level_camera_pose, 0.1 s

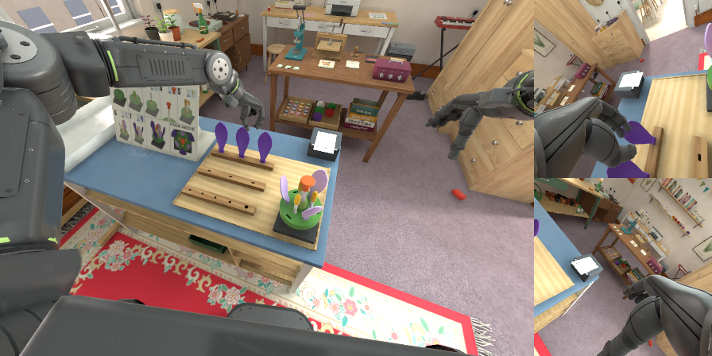R 357 257 307, 0 100 0, 12 0 99, 81, tips 13 -10 103, 18 89 104, 3 90 105, -11 90 102, -24 88 86. L -46 366 491, -6 100 -5, -84 -8 -54, 18, tips 13 -24 104, 19 -55 105, 5 -54 105, -9 -34 56, -18 -33 50. Base. Head 7 52. Camera 589, 0 79 62, 100 0 0
R589564327500600500512500599081t500500500i500500500m500500500r500500500l500500500 L488592373494600495416492446018t500500500i500500500m500500500r500500500l500500500 B500500500 E500500

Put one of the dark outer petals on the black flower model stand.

L484594383494600494429492430018m500501500
